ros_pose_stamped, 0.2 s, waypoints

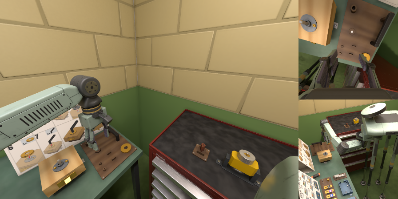R 623 -58 129, 0 1 -100, 52 -85 -1, 61. Base. Camera 232 -52 475, 75 -51 -42, -57 -82 0
pose: {position: {x: 0.6235, y: -0.0580, z: 0.1285}, orientation: {x: -0.963, y: -0.271, z: -0.001, w: 0.004}}
gripper: {position: 0.0609}
base: {forward: 0.0000, left: 0.0000, turn_left: 0.000}

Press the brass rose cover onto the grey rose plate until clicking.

pose: {position: {x: 0.6200, y: -0.1099, z: 0.1230}, orientation: {x: -0.980, y: -0.198, z: -0.001, w: 0.000}}
gripper: {position: 0.0660}
